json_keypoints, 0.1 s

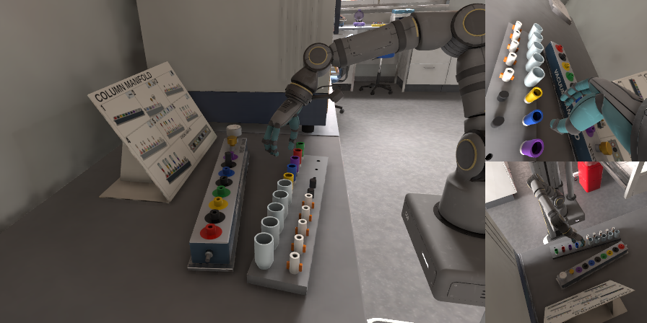R 490 -12 116, 1 0 -100, 71 70 1, 37, tips 13 14 104, 20 64 105, 6 64 105. Base. Camera 432 689 431, 19 -87 -44, -98 -20 -4
{"arm": {"points": [488.1, -11.6, 236.3, 469.1, -32.2, 116.1, 510.0, 8.1, 116.4], "thumb": [12.6, 14.4, 104.4], "index": [20.0, 64.4, 105.3], "middle": [5.6, 64.5, 104.9]}, "base": [0.0, 0.0, 0.000]}

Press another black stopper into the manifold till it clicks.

{"arm": {"points": [435.5, -8.0, 223.2, 414.1, -27.0, 103.1, 457.3, 11.3, 103.2], "thumb": [12.7, 14.1, 104.4], "index": [20.3, 64.4, 104.7], "middle": [5.6, 64.6, 104.9]}, "base": [0.1, 0.1, 0.000]}
